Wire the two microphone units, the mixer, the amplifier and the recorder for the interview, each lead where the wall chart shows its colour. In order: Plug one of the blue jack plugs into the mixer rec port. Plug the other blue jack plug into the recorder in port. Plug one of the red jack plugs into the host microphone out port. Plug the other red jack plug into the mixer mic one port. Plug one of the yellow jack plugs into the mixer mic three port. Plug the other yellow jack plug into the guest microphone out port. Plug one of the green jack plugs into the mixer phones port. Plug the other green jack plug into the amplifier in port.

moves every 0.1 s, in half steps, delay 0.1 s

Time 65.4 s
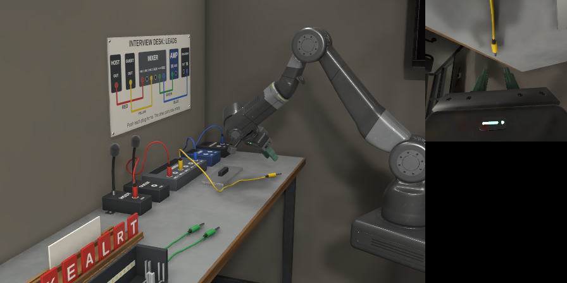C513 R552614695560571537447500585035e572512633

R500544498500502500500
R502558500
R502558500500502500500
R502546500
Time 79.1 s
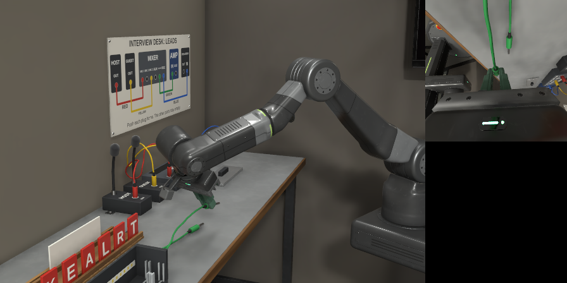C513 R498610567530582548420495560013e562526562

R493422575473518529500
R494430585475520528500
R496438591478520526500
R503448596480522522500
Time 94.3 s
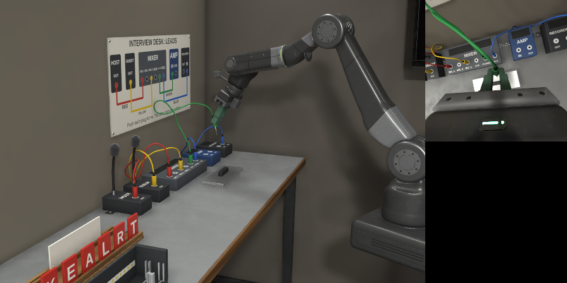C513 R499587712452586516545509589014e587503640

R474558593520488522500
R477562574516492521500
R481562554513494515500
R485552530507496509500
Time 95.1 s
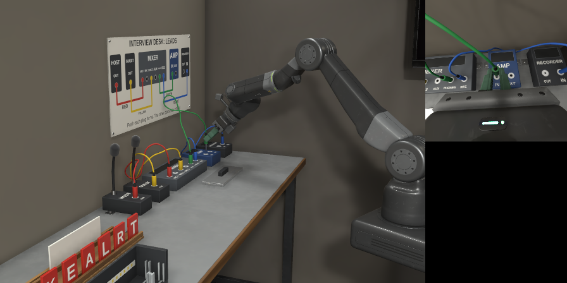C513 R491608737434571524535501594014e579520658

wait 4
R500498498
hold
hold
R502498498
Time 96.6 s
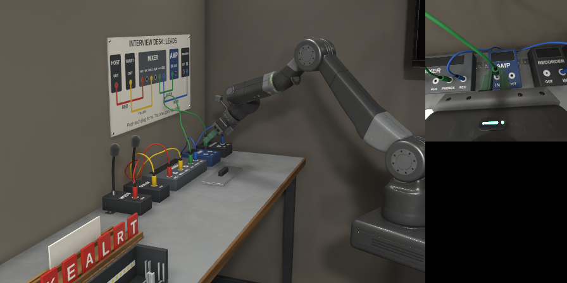C513 R491610737434571525535500594014e579521658

R502508498
R502508500
R502510500
R502510498
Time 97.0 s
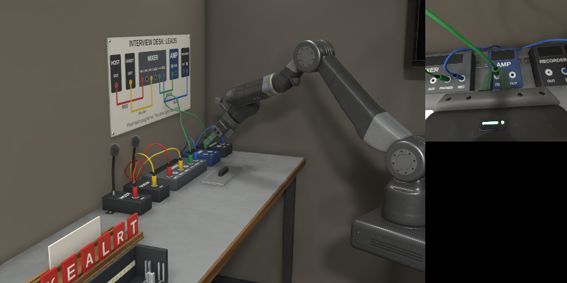C513 R491612737434571525535500594014e578521658

R500510498
R502510498
R502510500
R502514500
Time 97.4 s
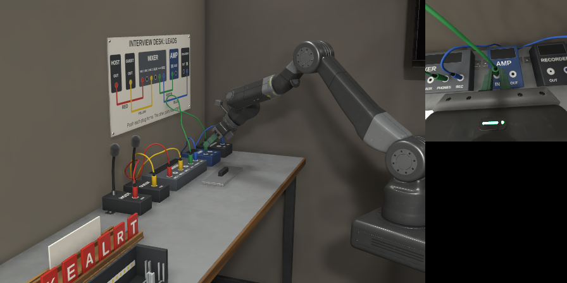C513 R491614737434570525535500594014e578522659

R502516500
R502514498
R502516498
R500520498498500498500
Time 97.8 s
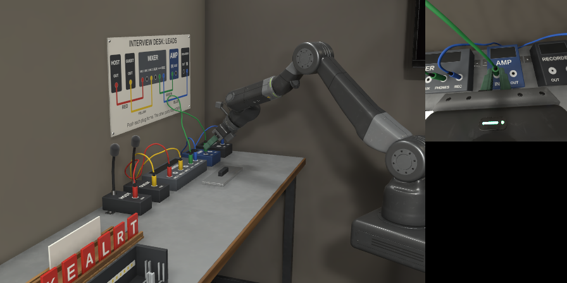C513 R491615737433570525535500594014e578523659

R500522500
R500526498
R500530498
R500526498
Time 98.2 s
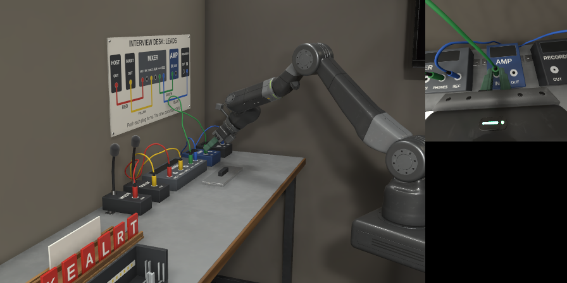C513 R491617737433570525535500594014e577524660

R500524498
hold
hold
R502506498
R502496498
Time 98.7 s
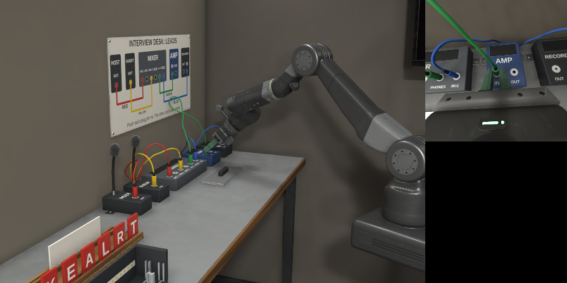C513 R491618737433569525535500594014e577525660

R502492498
hold
hold
R502496498
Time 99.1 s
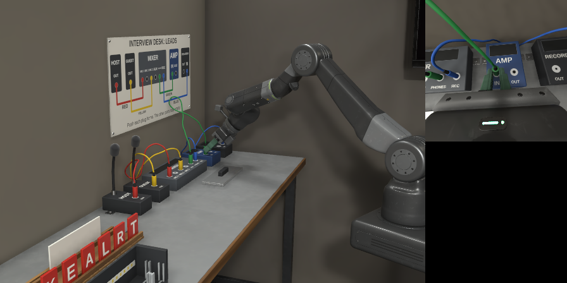C513 R491618737434571525535500594014e577524660

hold
hold
hold
R502496498500500500513
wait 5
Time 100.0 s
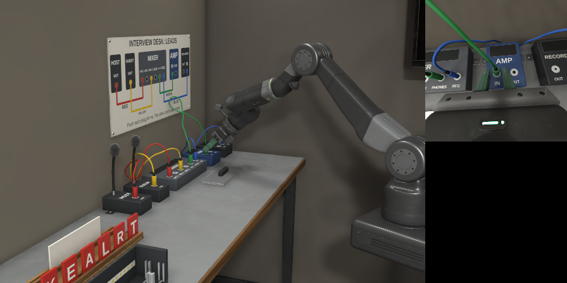C513 R491618736434571525535500594027e577524660

R512496497
R533482487
R552464479500500498500
R564450476497500490500
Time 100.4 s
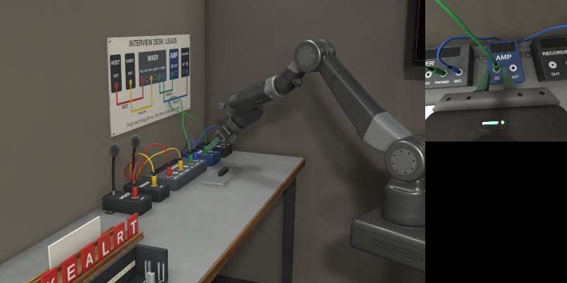C513 R496615735434571525535500594027e579521659

R566440476492500483533
R560432478492500479500
R554428481492500477500
R546428482492500477500
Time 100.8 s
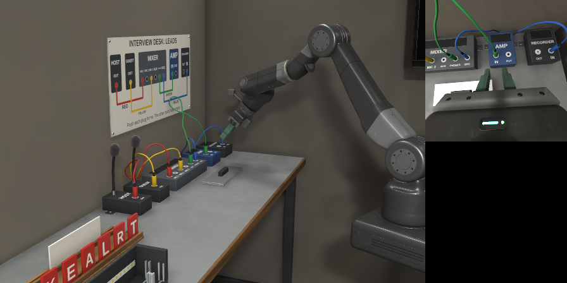C513 R509602730443580521535500594027e588509652

R537434487492500479500
R527448489495500484500
R517464492495500488500
R510482495497500494500
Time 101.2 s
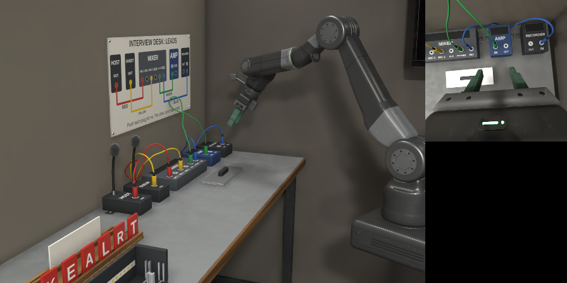C513 R517589727455587517535500594060e593503647

hold
hold
hold
hold
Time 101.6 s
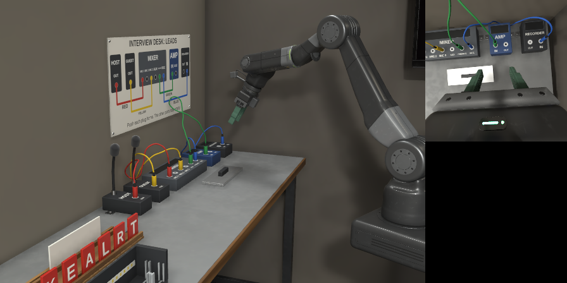C513 R517588727456588516535500594060e594503646

hold
hold
hold
hold
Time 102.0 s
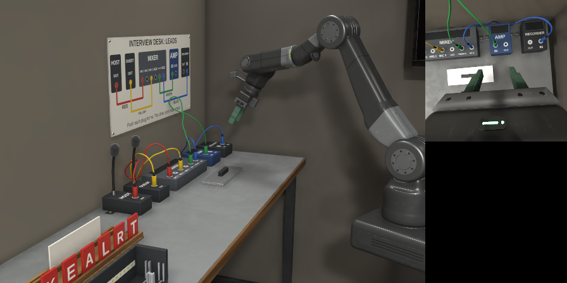C513 R517588727456588516535500594060e594503646

done
